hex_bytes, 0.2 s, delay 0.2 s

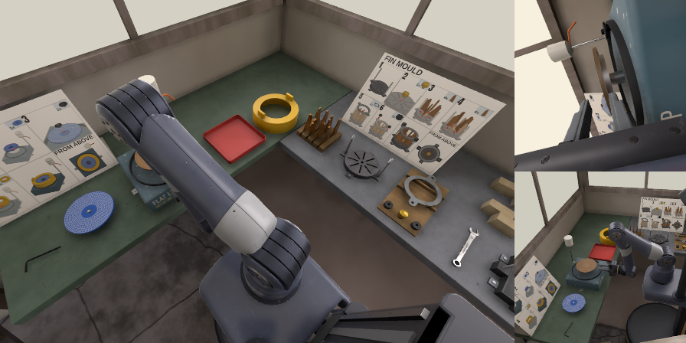R -279 586 413, -65 0 76, 0 100 1, 28. Base. Camera 714, 0 82 57, 100 0 0

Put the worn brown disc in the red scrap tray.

800810889800800800BE0800800800
